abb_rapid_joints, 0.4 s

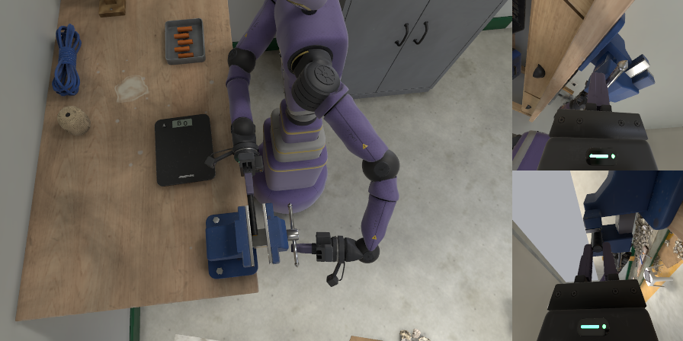R joints 56 -24 -88 68 -143 3 -77, 223 359 987, 0 100 0, 0 0 -100, 15. L joints 114 132 -140 58 7 77 -3, 120 502 903, 98 -16 -15, 21 51 83, 0. Torso joints 346. Camera 229 598 1761, -3 -35 -93, -99 11 -1
T_ROB_R: MoveAbsJ [56.0,-23.7,-88.5,68.4,-143.2,2.5,-76.6], vmax, fine, tool0;
T_ROB_R: g_MoveTo 15.1;
T_ROB_L: MoveAbsJ [114.2,131.9,-140.1,58.2,7.1,76.9,-3.3], vmax, fine, tool0;
T_ROB_L: g_MoveTo 0.0;
Set_torso [346.5];

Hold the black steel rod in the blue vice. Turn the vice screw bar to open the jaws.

T_ROB_R: MoveAbsJ [55.4,-22.6,-87.9,70.0,-143.8,2.9,-76.9], vmax, fine, tool0;
T_ROB_R: g_MoveTo 1.0;
T_ROB_L: MoveAbsJ [108.8,132.5,-131.9,61.3,6.3,75.6,1.3], vmax, fine, tool0;
T_ROB_L: g_MoveTo 0.4;
